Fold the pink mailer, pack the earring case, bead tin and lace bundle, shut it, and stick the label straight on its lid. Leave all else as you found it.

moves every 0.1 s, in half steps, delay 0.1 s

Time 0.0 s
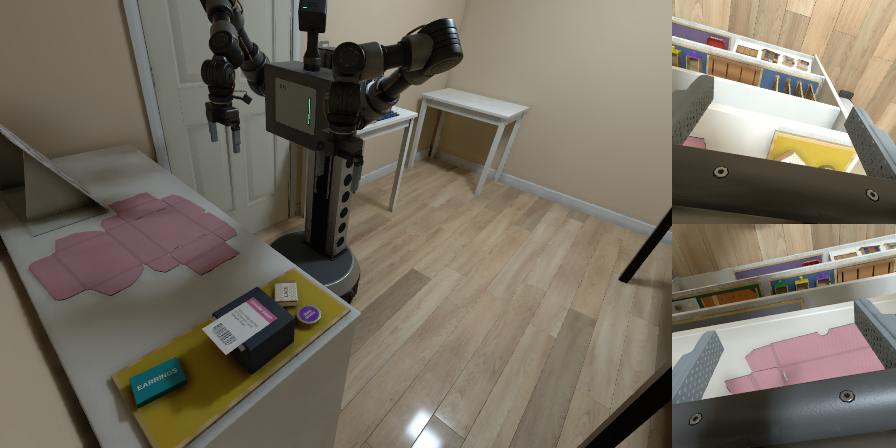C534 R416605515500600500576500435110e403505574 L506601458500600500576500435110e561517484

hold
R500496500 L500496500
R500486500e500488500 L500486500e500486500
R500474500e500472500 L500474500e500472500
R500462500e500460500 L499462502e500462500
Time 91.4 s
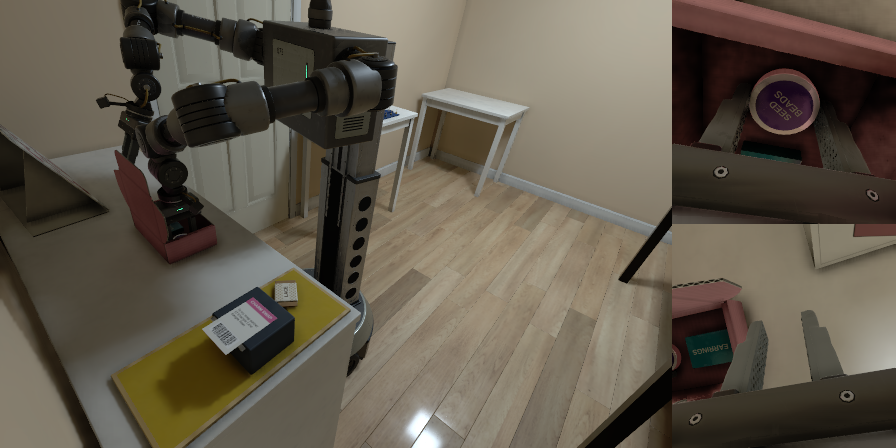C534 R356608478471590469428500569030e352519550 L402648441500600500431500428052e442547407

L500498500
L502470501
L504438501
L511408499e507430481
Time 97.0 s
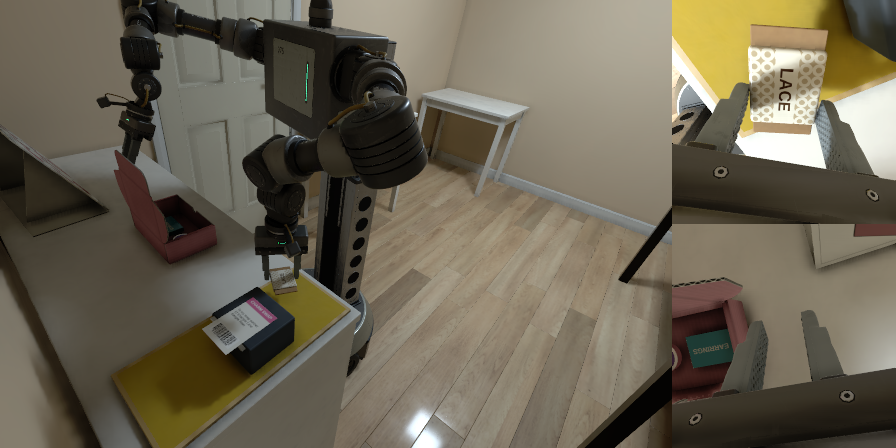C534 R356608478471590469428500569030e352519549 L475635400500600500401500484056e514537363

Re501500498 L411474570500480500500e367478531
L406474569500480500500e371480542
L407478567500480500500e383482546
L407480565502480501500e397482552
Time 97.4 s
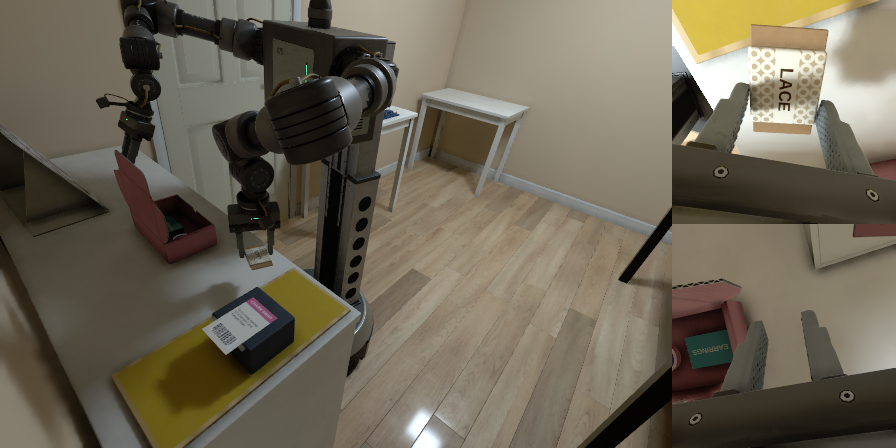C534 R356608478471590469428500569030e352518549 L457630414500600500405500470056e487533369

L405480563502480501500
L403482564500480500500
L401486563500480500500
L402492561500480500500
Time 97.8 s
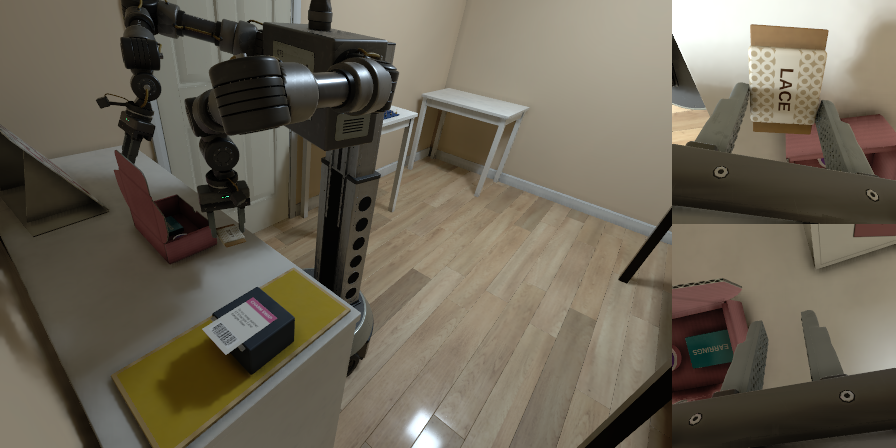C534 R356608478471590469428500569030e353519550 L434625429501600500411500455056e461530385

L402494558502480501500
L402498558500480503500e431498573
L399500559499480502500
L401502560499480502500
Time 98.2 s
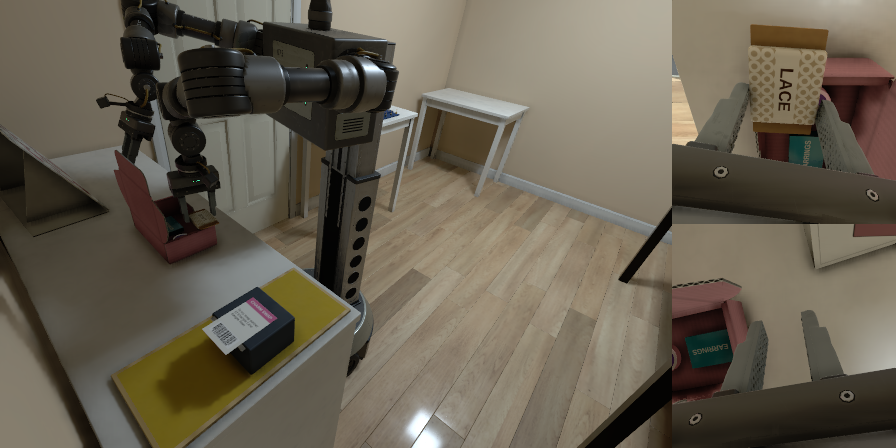C534 R356608478471590469428500569030e353519550 L416624440500600500418500443056e449530396

L402504561500480500500
L405504558500482500500
L422506548500484503500
L445506536500488503500
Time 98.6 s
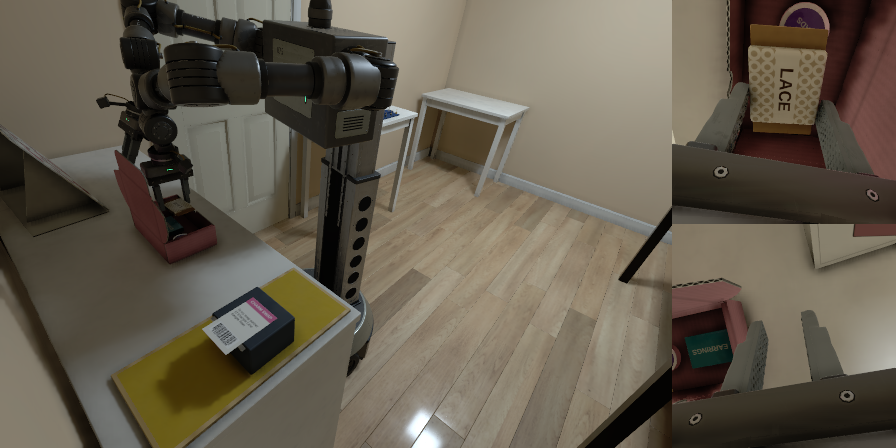C534 R356608478471590469428500569030e352518549 L395625453501600500427501432056e436532416

L470502520
hold
hold
hold
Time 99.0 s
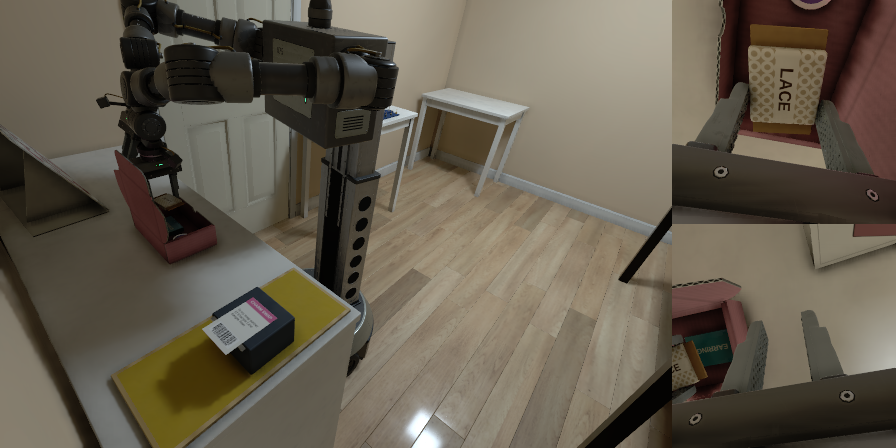C534 R356608478471590469428500569030e352518549 L387626458500600500430501428056e433534424

L498522499
L498546499
L500570500
L500576500
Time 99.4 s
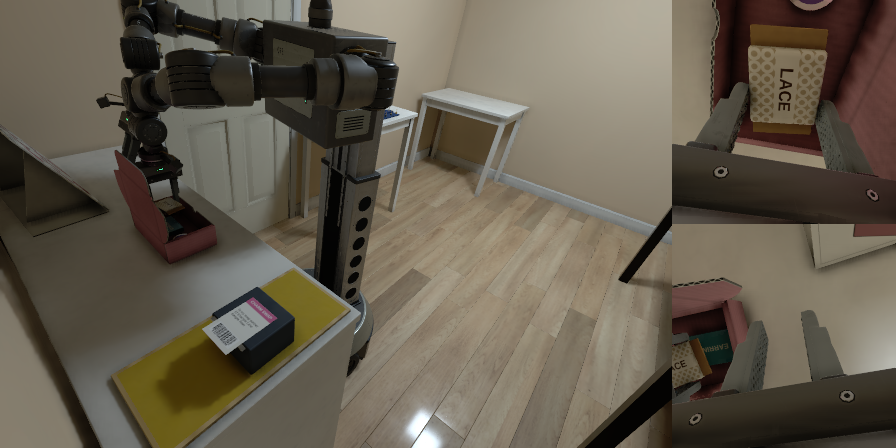C534 R356608478471590469428500569030e352519549 L387630457500600500430500428056e432538424

L498566496e495540516
L495542494
L496520495
hold
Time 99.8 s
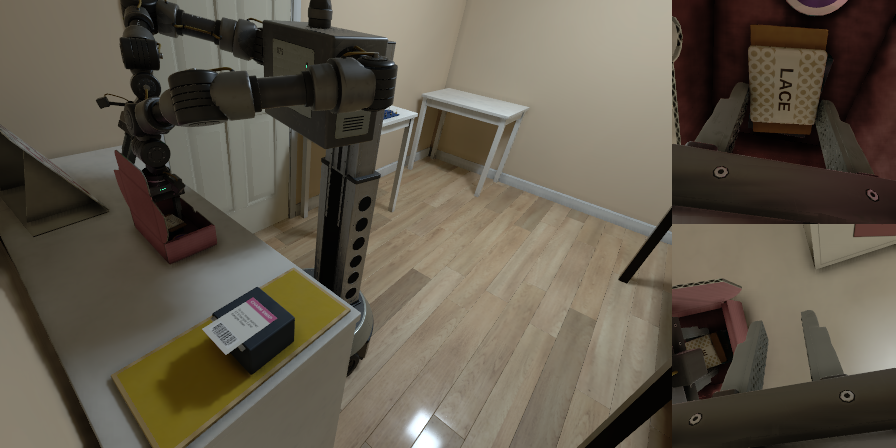C534 R356608478471590469428500569030e352519549 L386643457500600500430501428056e432546427

hold
hold
L498500499500500500507
L500502500
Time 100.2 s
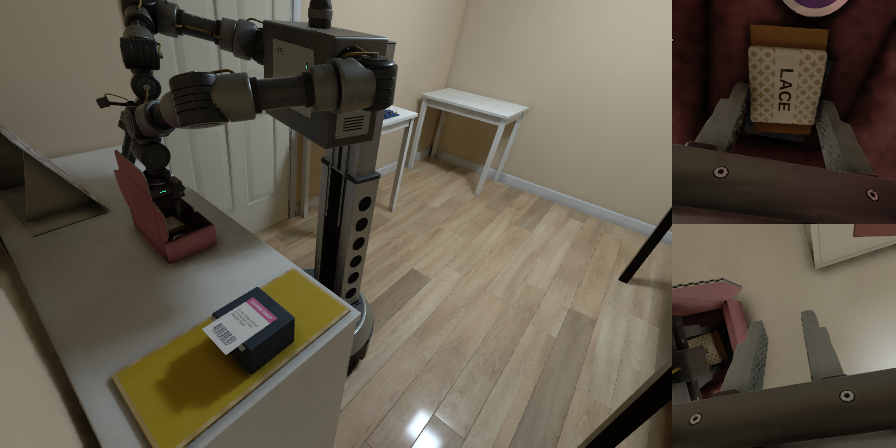C534 R356608478471590469428500569030e352519550 L386644456500600500430500428056e432547427

hold
L500498500
L500482500
L502464501
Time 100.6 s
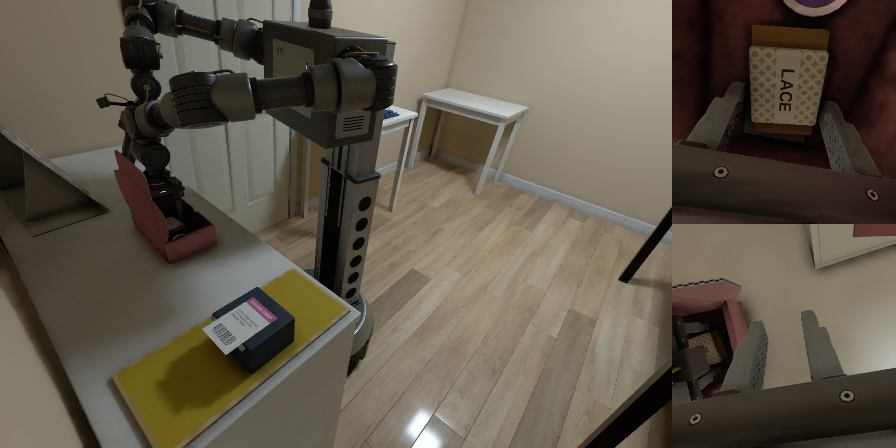C534 R356608478471590469428500569030e352519550 L386644456500600500430500428063e432547427

L503446502
L505436504
L505440504
L503456502
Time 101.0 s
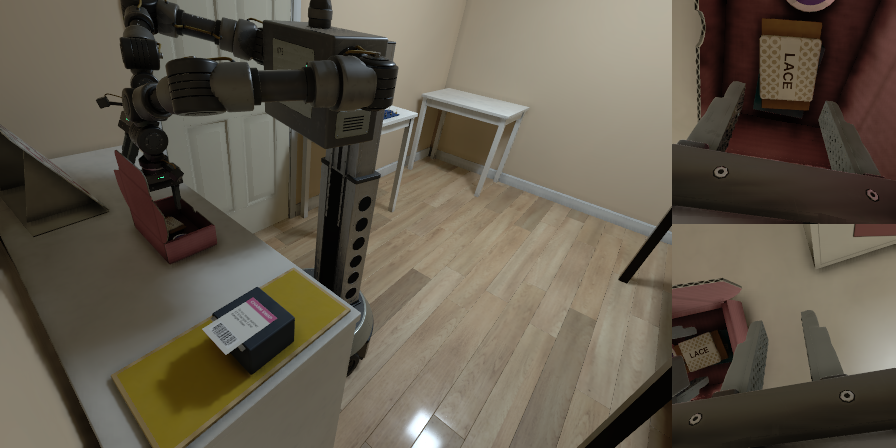C534 R356608478471590469428500569030e352519550 L387633457500600500430500428063e432540425

L502476501
hold
hold
hold
R503486492510472500496 L511480509498526499463
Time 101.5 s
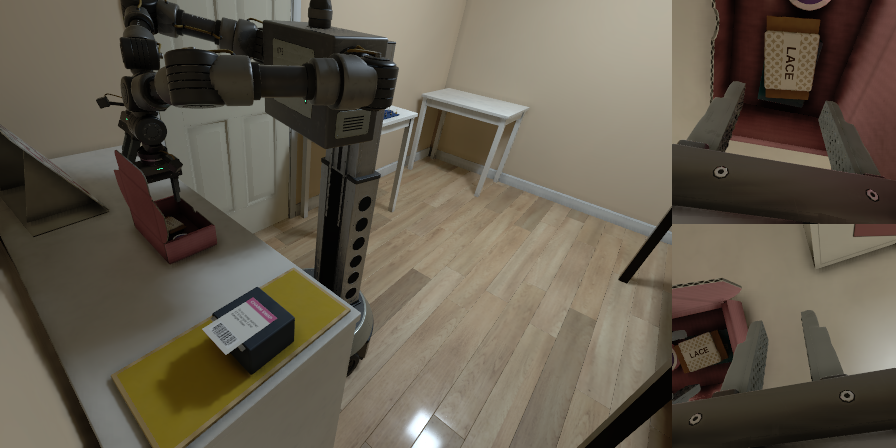C534 R356608478471590469428500569030e352519550 L387628457500600500430500428063e432536424

R507472485519444502500 L522460514498552499500
R506462482522432502500e509464495 L528448516500566500500e505442494
R506464482522430502500e511462486 L530446513500570500500
R507468478522430502500 L528444506498572499500
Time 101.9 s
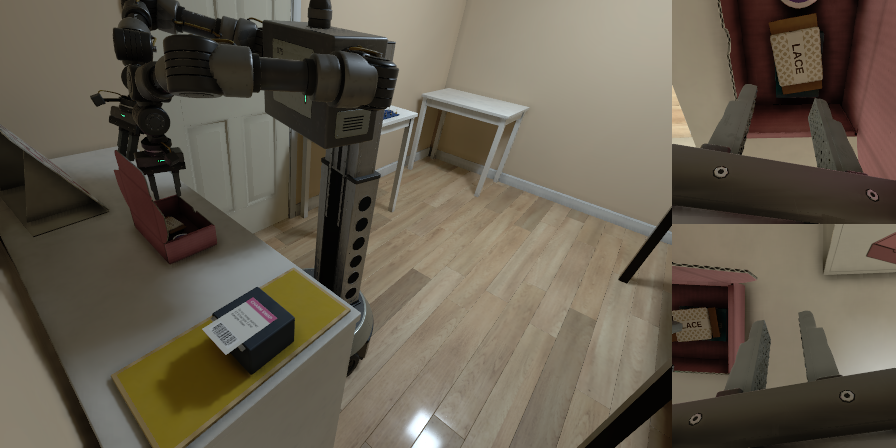C534 R356603476480594471410494542026e353514549 L390622460500600500412500453037e433529423

R506474472522430502500 L526442500498574499500
R506482469522430502500 L523444493500572497500
R508486466523428503500 L524444486500572497500
R508490466522430504500 L526448477498572499500
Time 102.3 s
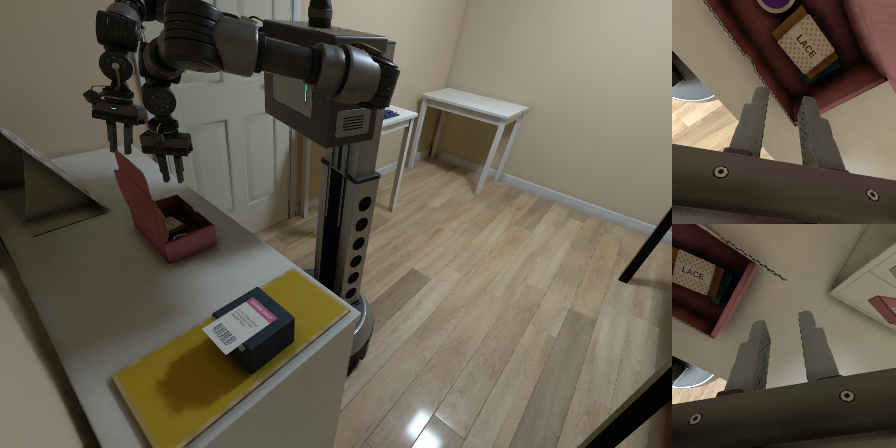C534 R358598470492597479401490491026e357508542 L396609460501600498400501505026e436516422

R508492463520430503500 L529452469500572500500
R507496465522432502500 L533460464501572498500e535446471
R504496468520436503500e544480423 L535468458500572497500e536450470
R500498480513460503500 L534474453498572499500
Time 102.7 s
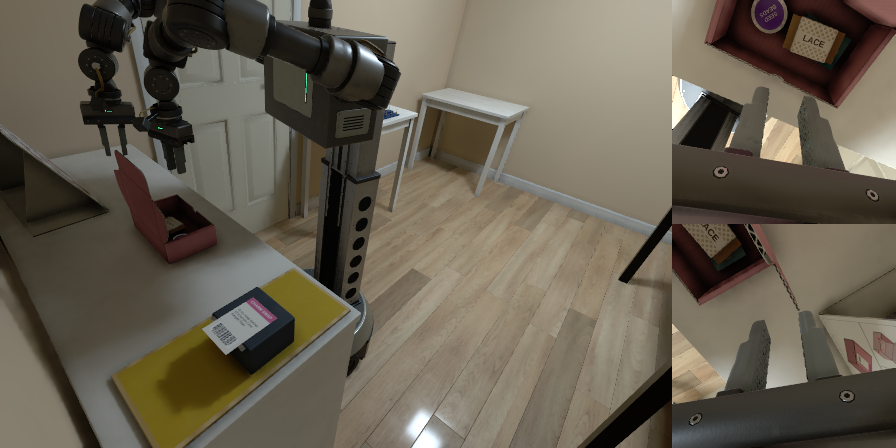C534 R359596462498600494422495438026e366503522 L403599453500600498420501560026e444502415

R499498494504484501500 L532480449498574499500
R500500503 L529488446498574499500
L524492446498572499500
L520496442498572499500
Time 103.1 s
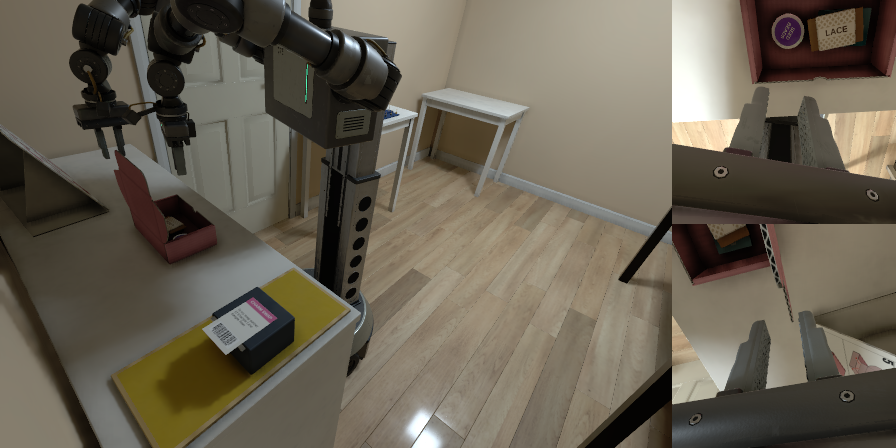C534 R360596461498600498431497428026e367502520 L409595443499600497456502590026e450497409

L516498437500572497500
L509500436500572497500e530486475
L501500437498574499500e526486480
L491502440500572500500e519492485
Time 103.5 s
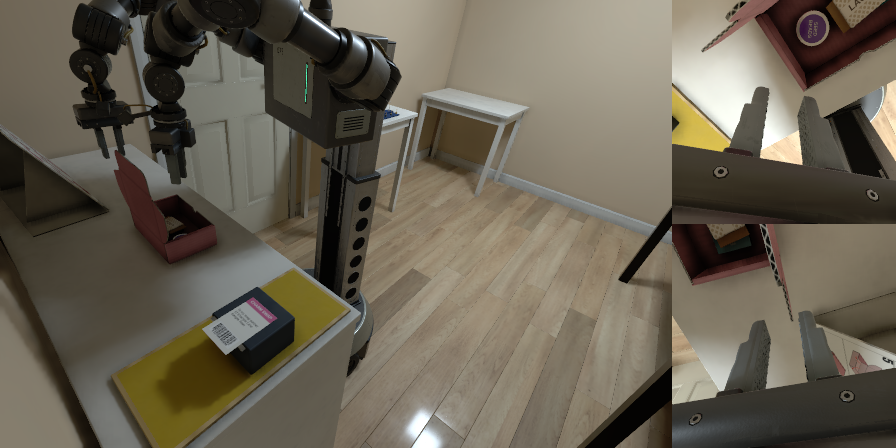C534 R360596461498600498431497428026e367502520 L412595430499600497508503600026e457494402

L483504444500572500500
L475504448498570499500e504510488
L471504455498562499500e497518490
L481504473500538500500e498516493
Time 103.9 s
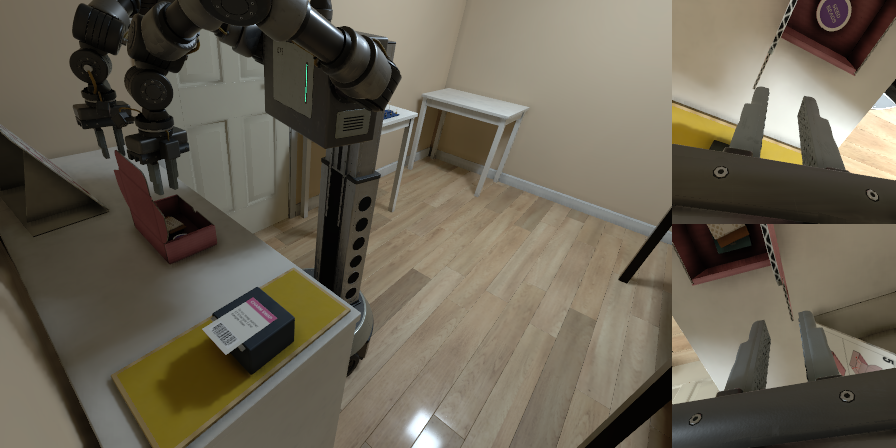C534 R359596461498600498430497428026e367502520 L409595418498600497556503583026e460494399

R500500500 L492502491499514502500
hold
hold
hold
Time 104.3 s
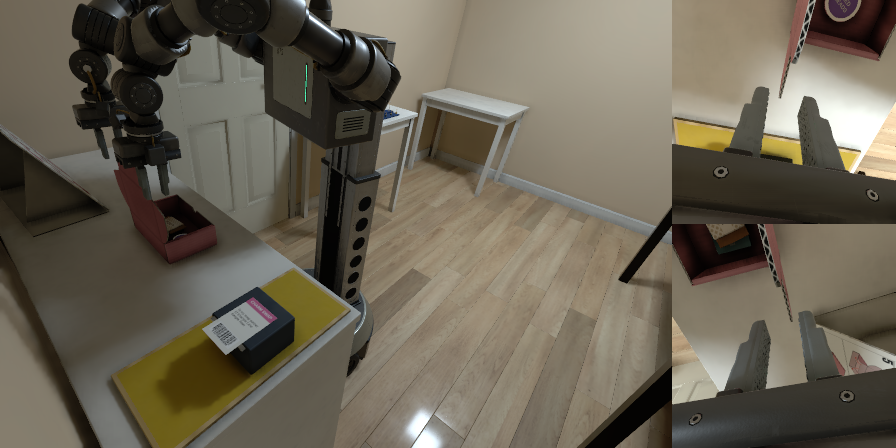C534 R359596461498600498430497428026e367503520 L406596415497600497570504572026e460496398

hold
R497516498 L498516499
R495532496 L497532498
R495542496 L497542498
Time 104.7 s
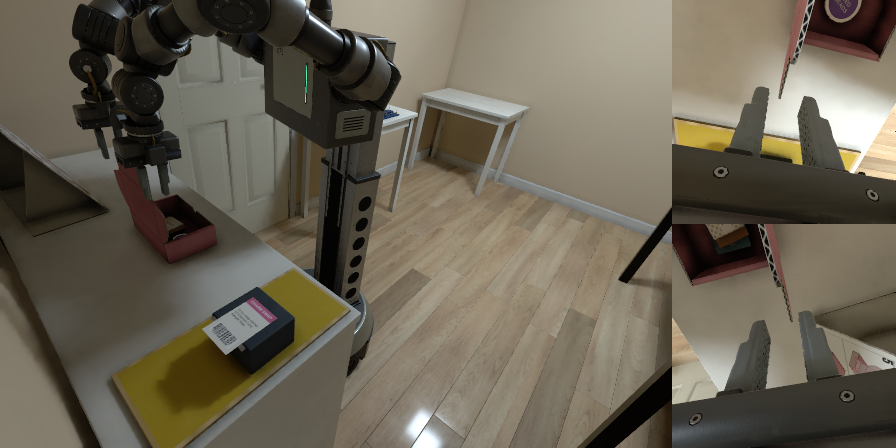C534 R359598460498600498430497428026e367505519 L406598415497600497570504572026e459498397

R497542498 L500542497
R498542499 L501542498e490536490
R500534500 L500536500e491542485
R500520500 L500520500e496530489
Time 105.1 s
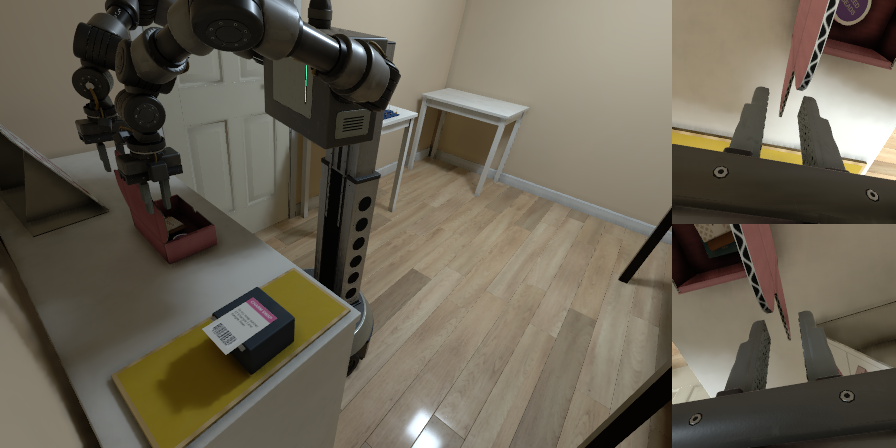C534 R359606460498600498431497428026e366509518 L406606414497600497569504572026e457503396

L500506500
hold
R502498501
hold
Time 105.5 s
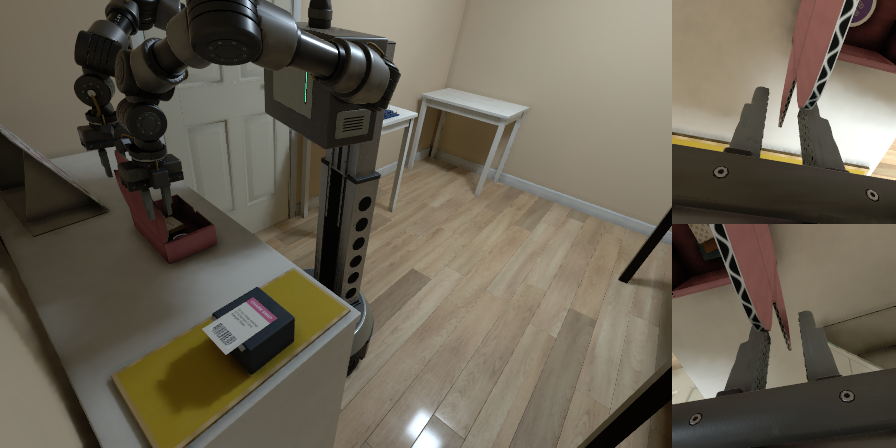C534 R358609460498600498431497428026e366511517 L406609414497600497569504572026e456507395

hold
R500502500500500500495 L500502500500500500495
R500502500
R500502500 L500502500
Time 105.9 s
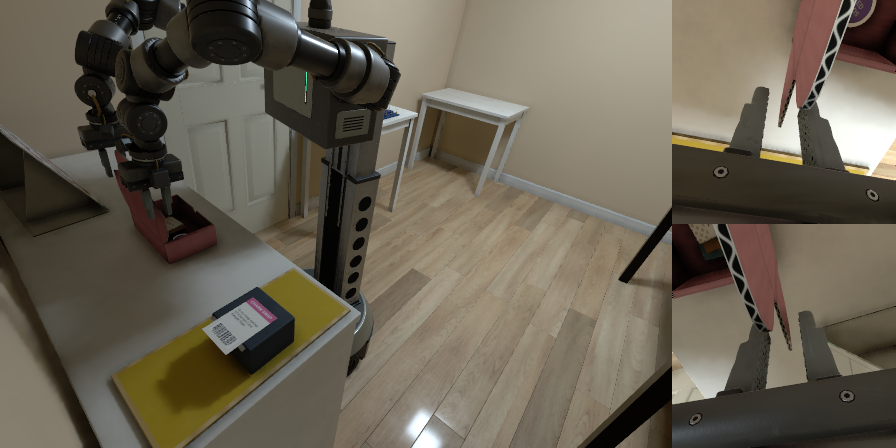C534 R359609460498600498430497428026e366511517 L406609414497600497569504572025e456507395

L500500500500500500495
hold
L500500500500500500495
R500500500500500500495
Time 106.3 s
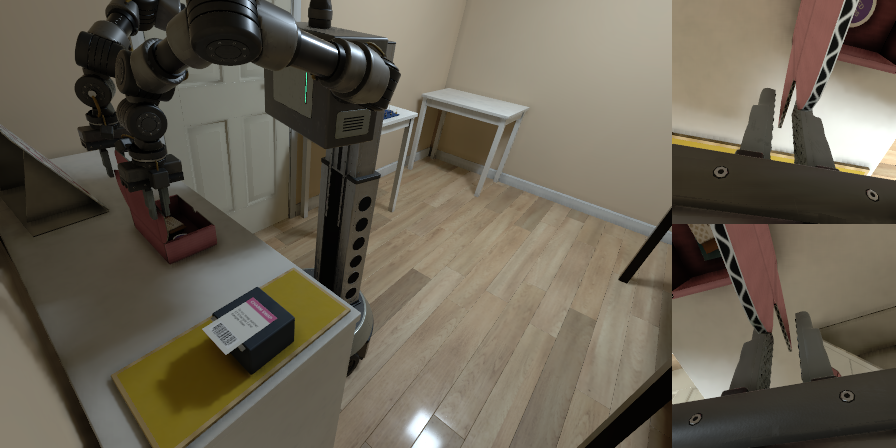C534 R359609460498600498430497428021e365511517 L406609414497600497569504572011e456507395

R502500501500502500500 L502500501500496500497
R505500504500514500495 L505500504500484500500
R508498506498528499500 L507500508502470501497
R511498509498548499497 L510500513502454501500
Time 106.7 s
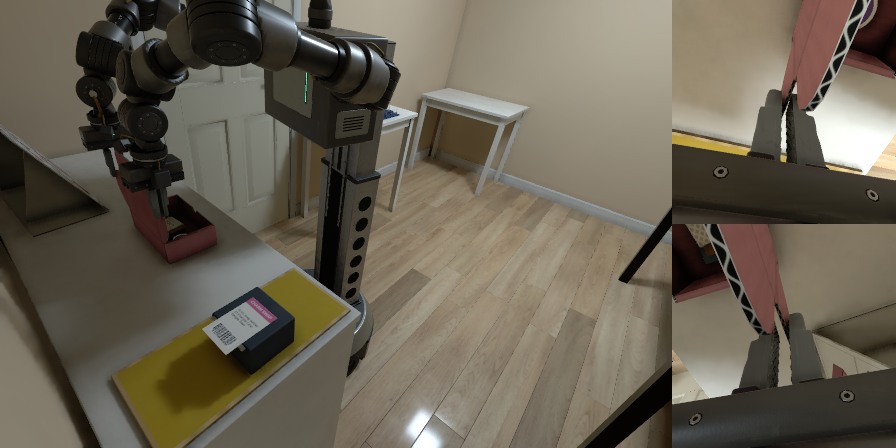C534 R359609460498600498426497433011e365512517 L406609415497600497564504577002e456507395

R516500512498564499500 L509500517502438501500
R523500510498574499497 L508500522502426501500
R527500508498580499500 L506500525502420501500
R526500505498582496500 L505500526503418502500e493510502
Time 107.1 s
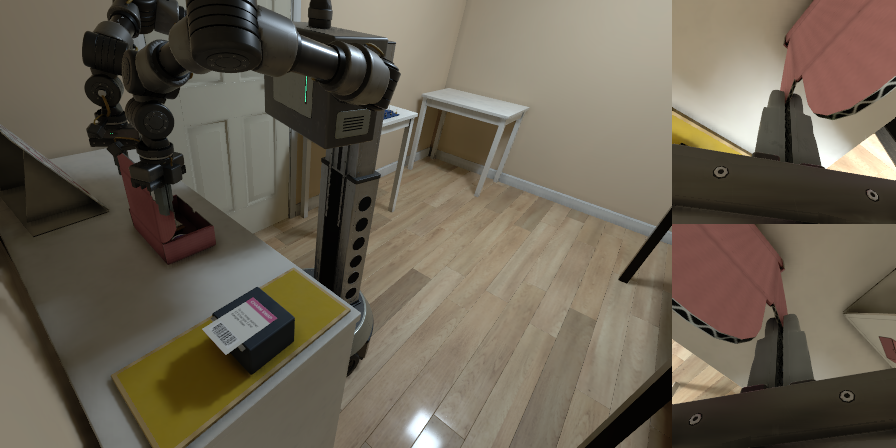C534 R363609462497600497403497475002e363514520 L408609418498600497522503598002e457510393

R527500501498582496500 L501500528503416502500
R526500495497584498500 L496500528502416501500
R526502492498582499505e502512491 L493500525502418501500
R523500490497576498500e507500488 L490500523503424502500
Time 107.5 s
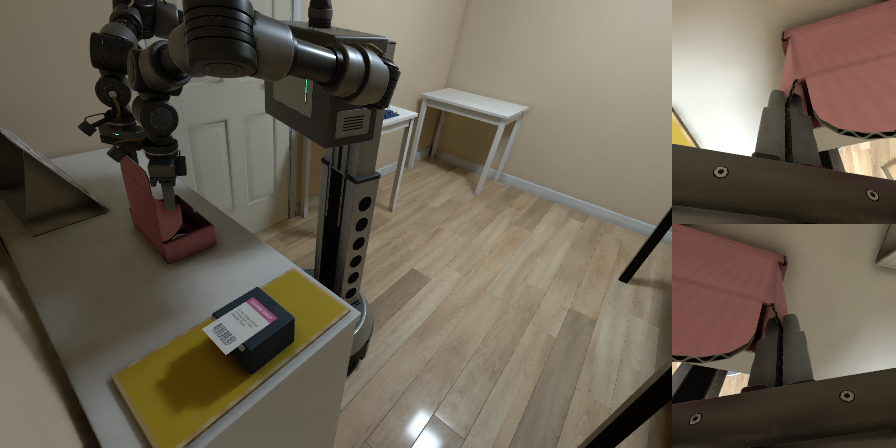C534 R369609462497600498409499542002e362518520 L408609425498600497455502589002e454514394

R520502490497566498500e507492491 L488502519502434504500
R520506497492546504500 L495504519495452509500
R521510506483526512500 L504510521488472516500
R524520518476510522500 L516520525477490523500
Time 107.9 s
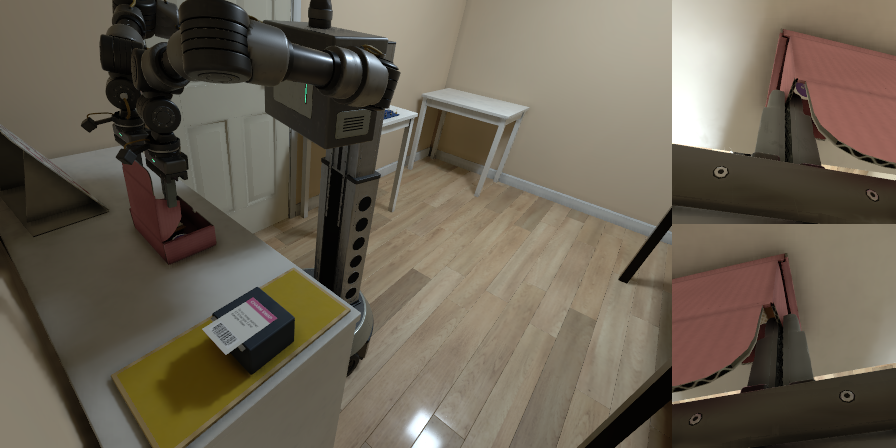C534 R372610462492599492429500571002e362518521 L407610428493599492426500567002e452516396

R526530525469502527500 L524528528470498530500e466494544
R528536526466500532500 L525536530466500534500e444490578
R528540526466500532500 L526540528464502533500e428496609
R523542523470498530500 L523542523468502528500e424512631
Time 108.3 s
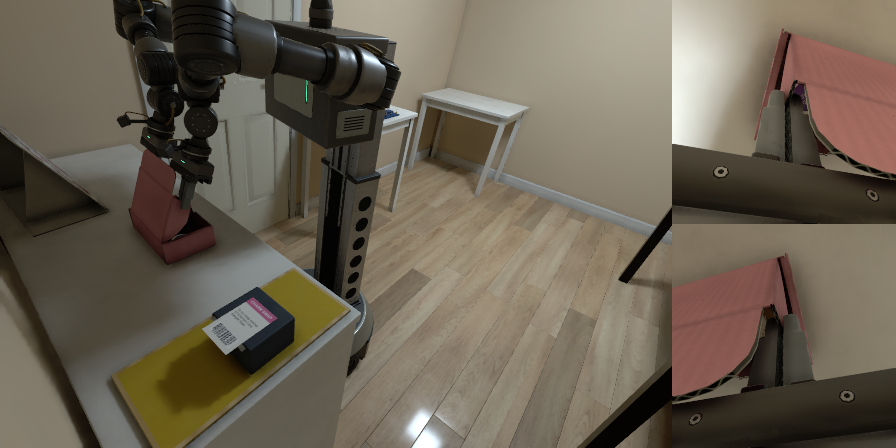C534 R377615466472592471431501572002e359521524 L412615433473592471425499566002e445514405

R521540519475498526500 L518540519473502525500e433532633
R516534512485498516500 L512534514482502517500
R511526506492498507500 L508526509491502508500
R506516502 L504516505
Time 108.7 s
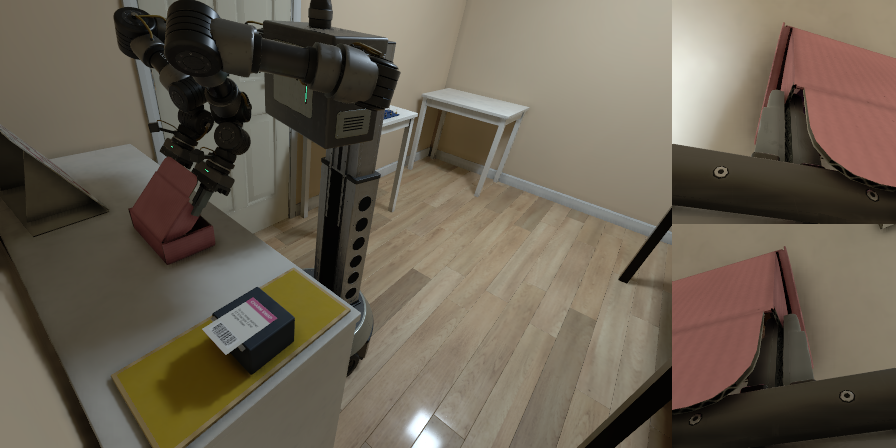C534 R381622470457578455430502572002e362531516 L415622437457578455426498567002e431521433

R504510501
hold
hold
R501506498503500500540
R501508498503500500540
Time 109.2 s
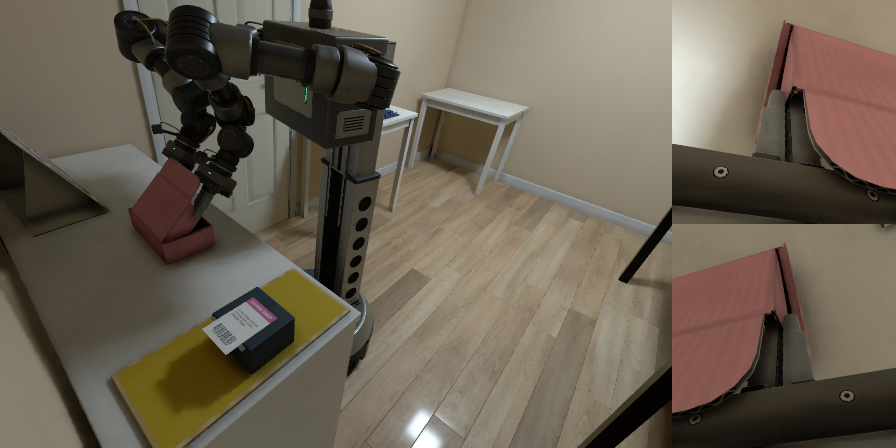C534 R381622470457578455430503572002e363532515 L415622437457578455426498567002e430522434

R501508498504498498540
R503504500502498497540
R510480510501498498540e515456481
R524458524503500500540e537416455 L502504501501500498500
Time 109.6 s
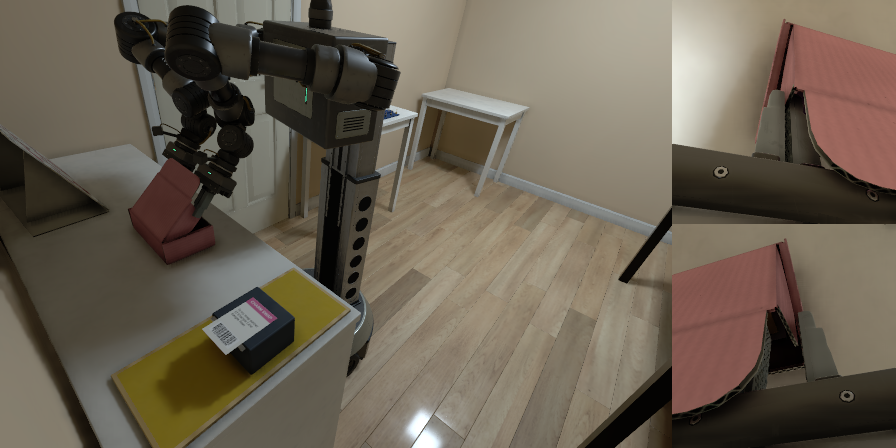C534 R381623470457579455430502571032e363532515 L415623437457578455426498567002e431522434

R544440541516500495540e558380444
R556432556531502489540e558370467
R553418556546506483535e544364509
R540412549556516477500e531374539
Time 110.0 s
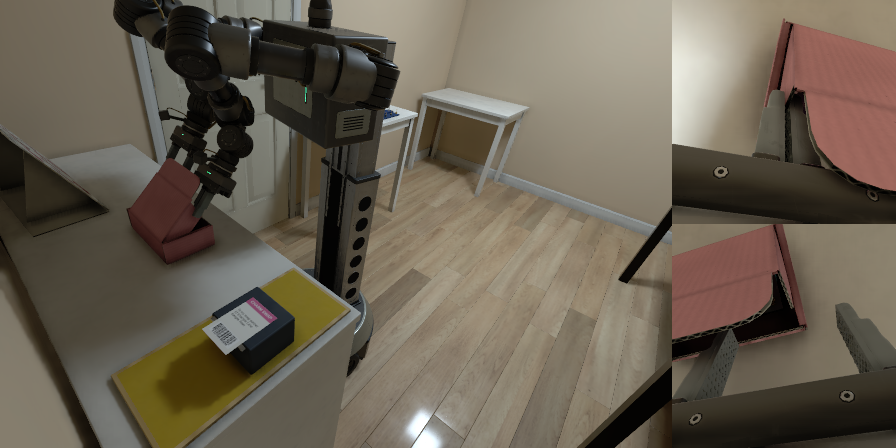C534 R389612478461584464430498571090e373510507 L415623437457578455426498567002e430522434

R516418528547534478500e522402540
R498434509532554482500e520438526
R492450491520566487500
R497464478512570491500
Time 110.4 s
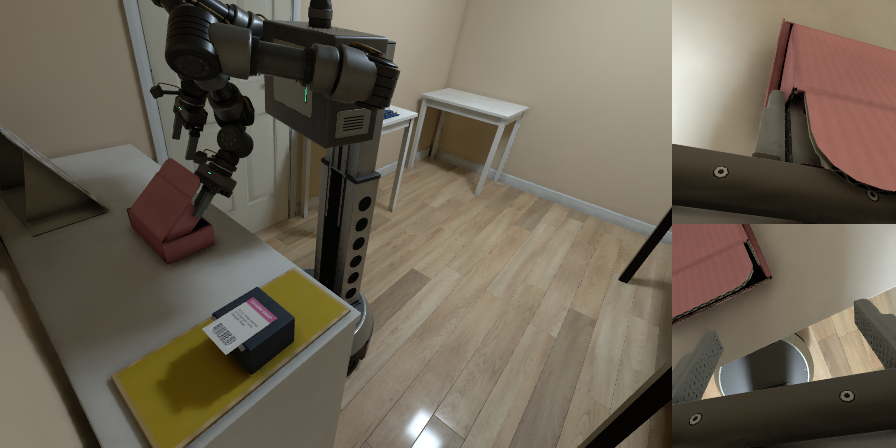C534 R393596485470595500447483583110e378490513 L415623437457578455426498567002e430522434

R506478466504572495500
R513490460498570496500
R515502454492570497500
R515508454488568496500
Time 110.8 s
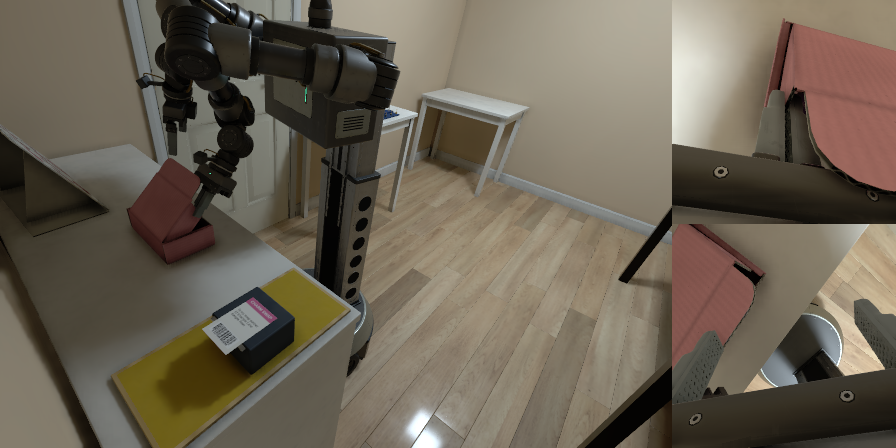C534 R394590478480596517495481598110e381489510 L415623437457578455426498567002e430522434

R514514453486568492500e484530495
R510518455483568489500e474536505
R505526464484568485500e461544518
R500538474486564482500e454552523
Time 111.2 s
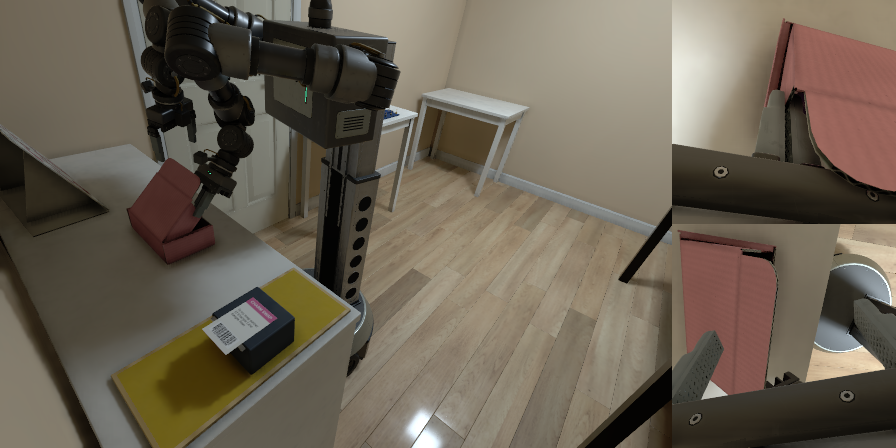C534 R398593468496599513548490587110e376498509 L415623437457578455426498567002e430522434

R500566480491544485500
R504590485495522494500e473586489
R507586491
R506564495498502499500
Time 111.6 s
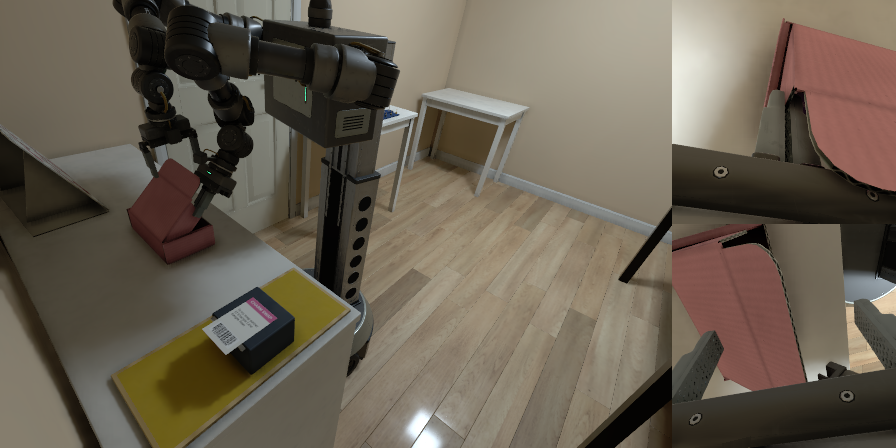C534 R398608464507599508569489571110e370514509 L415623437457578455426498567002e430522434

R501534498
hold
hold
hold
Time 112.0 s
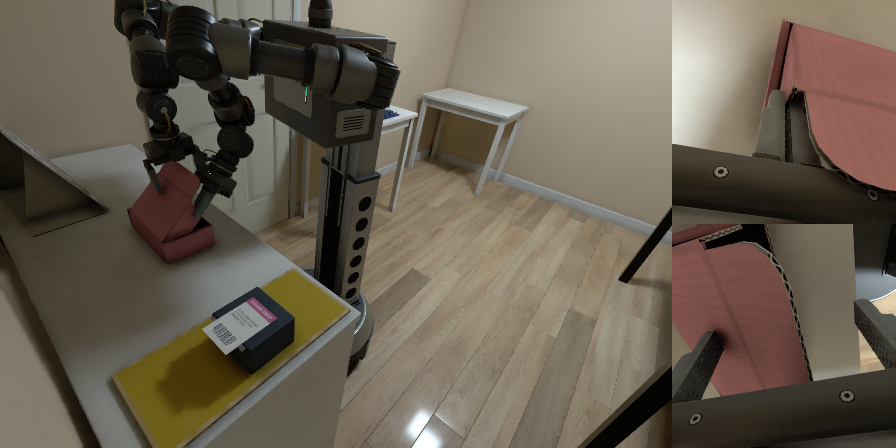C534 R398614463508599507569490571110e370517508 L415623437457578455426498567002e430522434

L500504497501500498540
L500504497501500498540
L500504497503500500540
L501500498503500500540
L510480510501500498540e501474516
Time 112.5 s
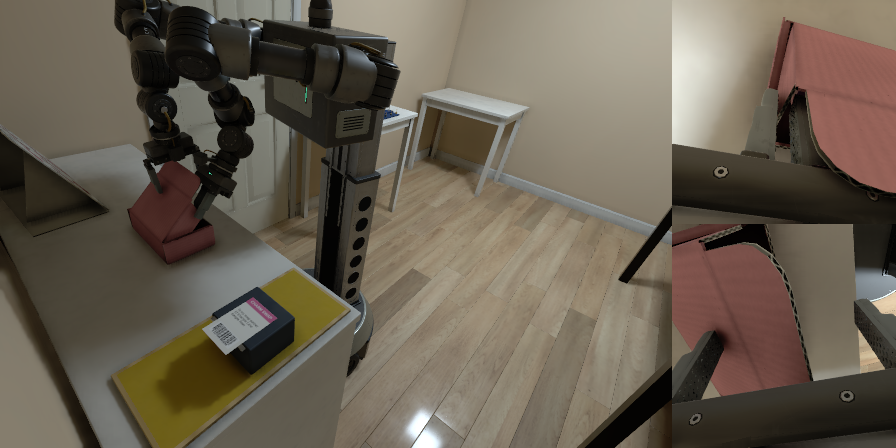C534 R398614463507599507569490571110e370517508 L415623437457579455426498567026e431522433

L523460516501500498537e501442541
L546456490506502492500e518432493
L561462454512502484500e544446400
R502502497 L535476436522502479500e580466322
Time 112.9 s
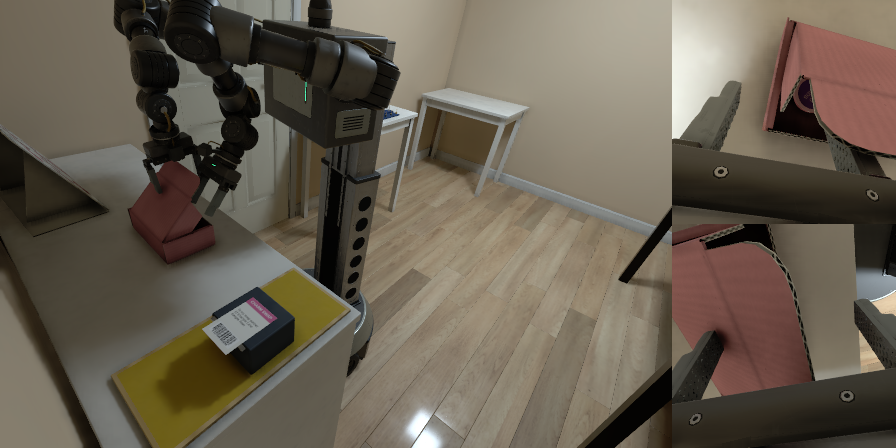C534 R398614464507599507569490571110e370517508 L420617438459580457426498568070e432513436

L499486433528502476500
L475490438533502477500
L448496452538502477500
L417506466544504476500
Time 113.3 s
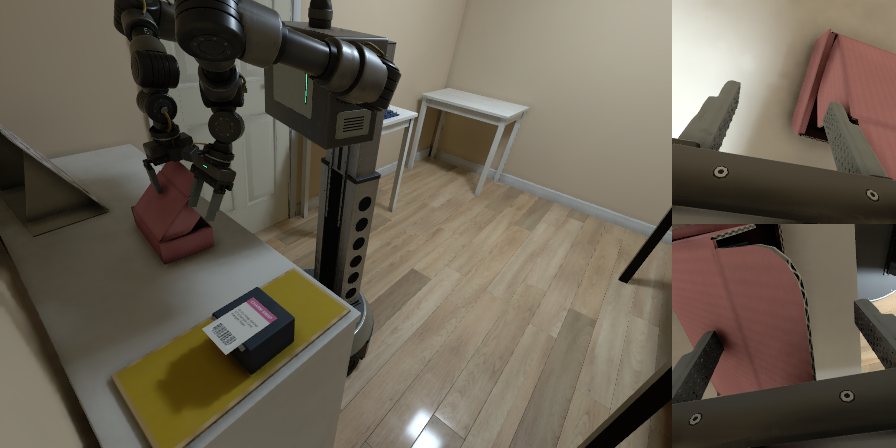C534 R398614463507600507569490571110e370517508 L423613425472592474427498568070e451508400

R499506507501498498500 L395518482544504479500
R498512506503496500500 L386534500539504485500e474552508
R501520511 L384546516534504488500
R509526515 L385550525530504490500
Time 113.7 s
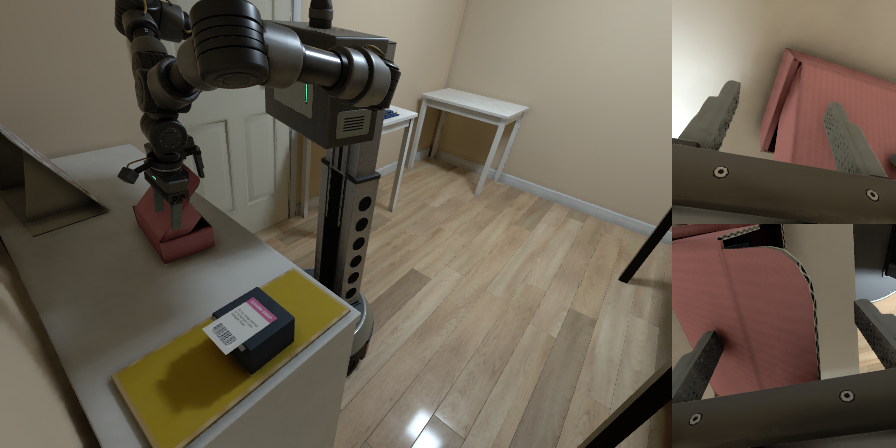C534 R398615464507599507568490572110e370518508 L403616421486599504428488568070e458516390

R514532518 L400558544528504494500
R514536518500500500500 L419570562523504500500
R512540514 L452572559516502502500
R509542512 L481566541
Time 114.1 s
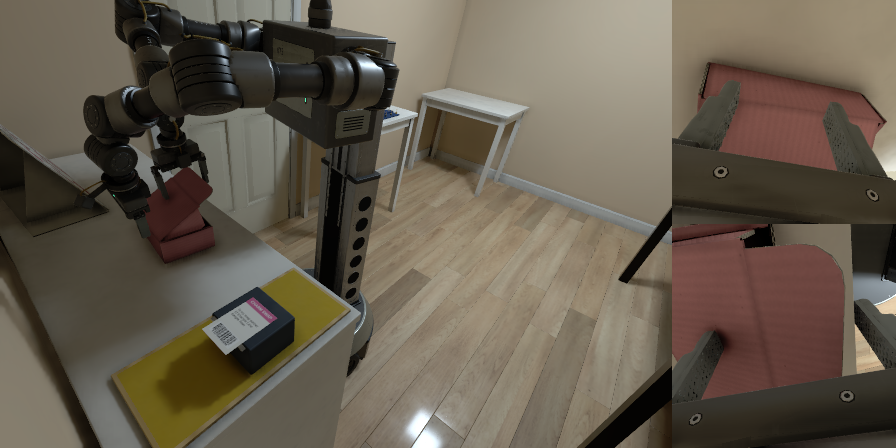C534 R401621466507600507568490573110e369522508 L382628428492597524429477567070e444532403

R505538509 L498544522502500501500
R504532505
R502524504
R500518503
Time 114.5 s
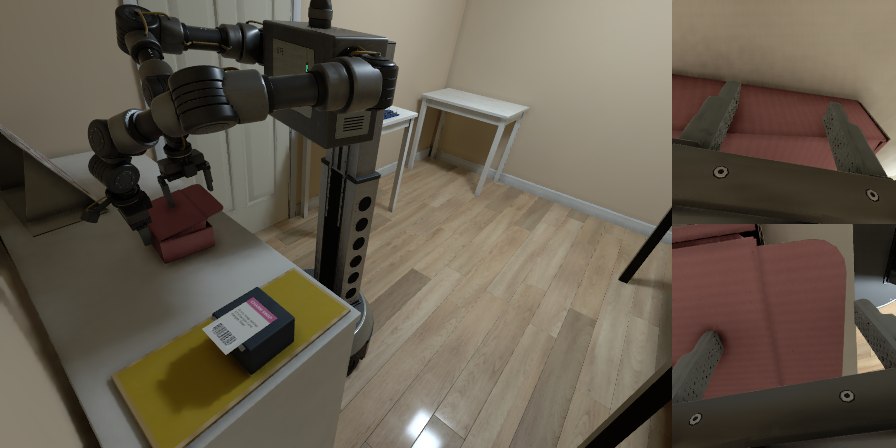C534 R402628468507600507568490573110e368528507 L380638434491596528430474566070e441541406

hold
R499506502
hold
L500502500
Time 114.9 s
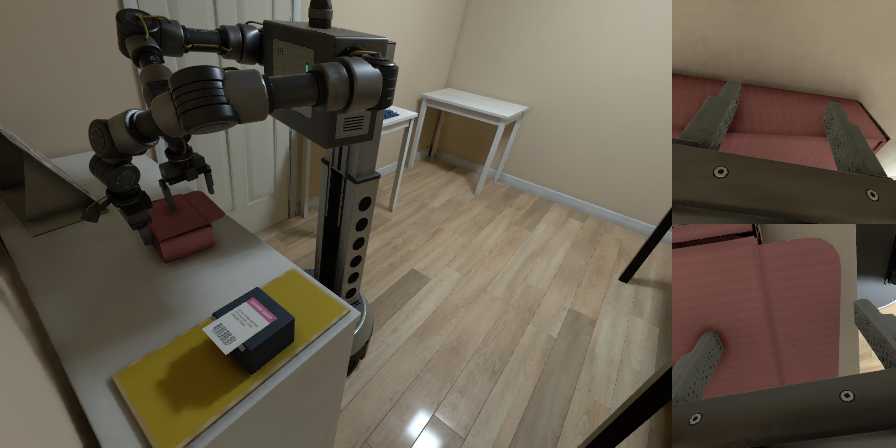C534 R402630468507600507568490573110e368530507 L380637434491596528430474566070e442541406

hold
hold
R501500498501510498500 L499500512500510500500
R502500494501520498500 L496500522500518500500
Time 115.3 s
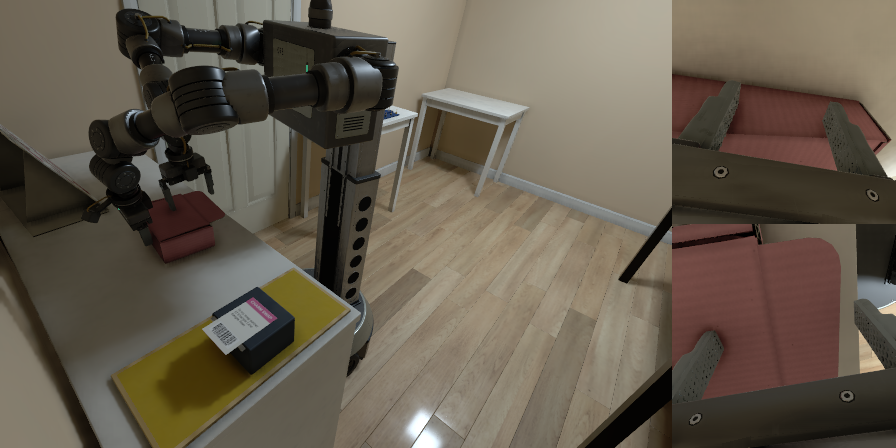C534 R402630468507600507568490573110e368530507 L380638434491596528430474566070e441541406

R491500485501516498500e504498495 L494500518500516500500
R479502481499506502500
R482508484491502511500
R493514492484500521500 L503500500
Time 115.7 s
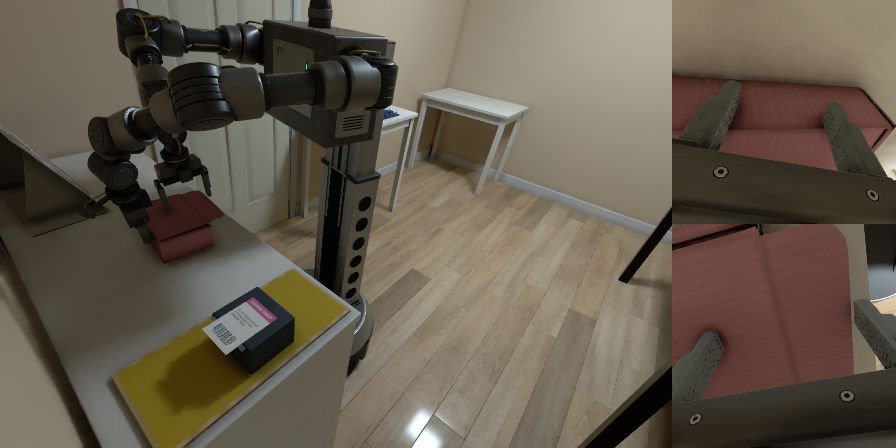C534 R400631465505600504575494566110e369530506 L379638437493596528436474572070e439540410

R500516497479500524500
R500514500480500523500
R498514499480500523500
R495516496480500523500
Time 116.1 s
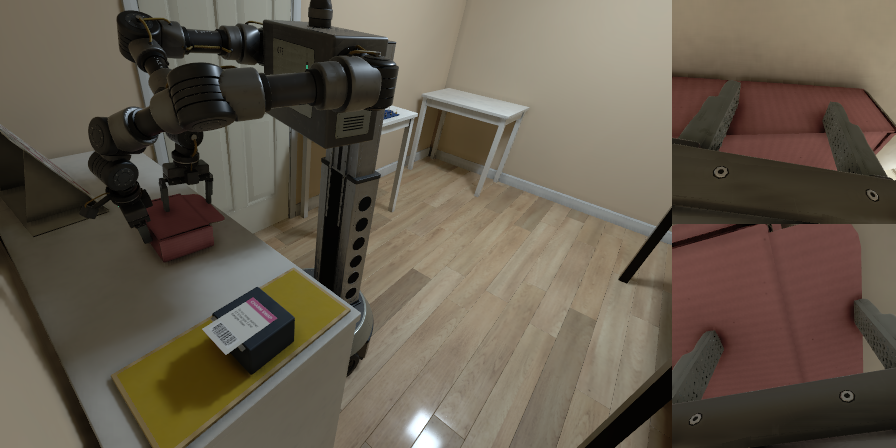C534 R400634465488599490574516566110e370531505 L379637437493596528436474572070e439540410

R494516495481500521500
R494516495484500518500
R498516499486500515500
R503514502490500513500
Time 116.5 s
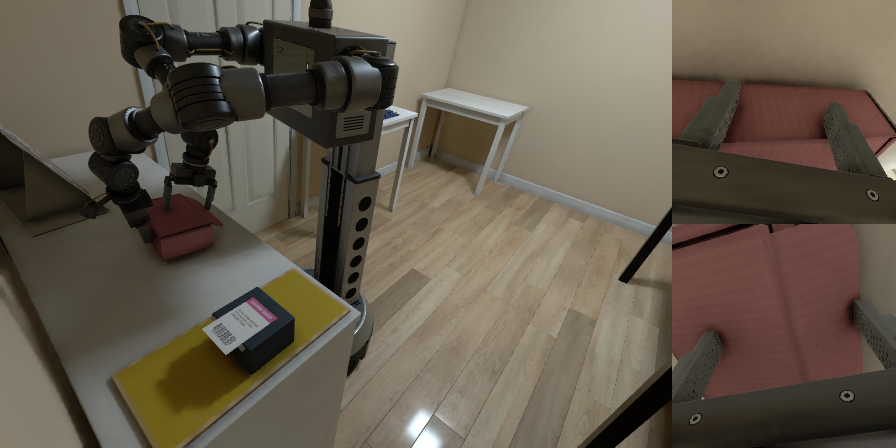C534 R399635464475594478571533562110e372534502 L379638437494596529436474572070e439540410

R502514501493500509500
R497514498494498508500e513508487
R492516494491498511500
R486518489488500516500
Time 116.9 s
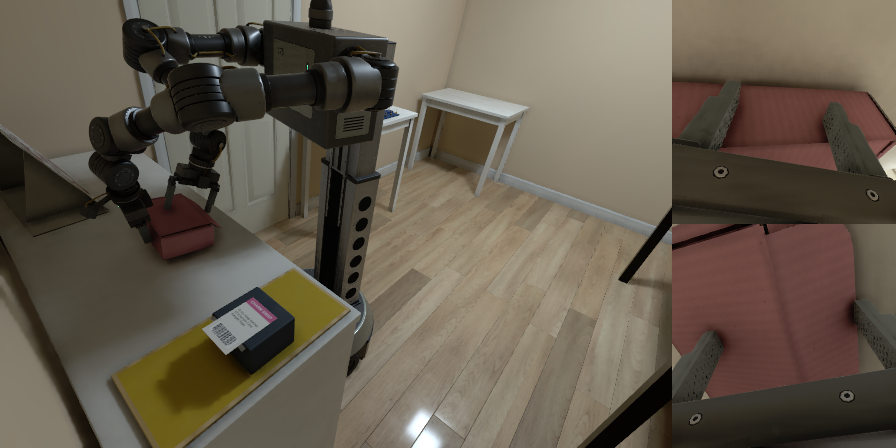C534 R399636464469591472568541560110e374535499 L379638437493596528436474572070e440540410

R483520487487500517500
R481520485488500516500
R481514485
R484494485
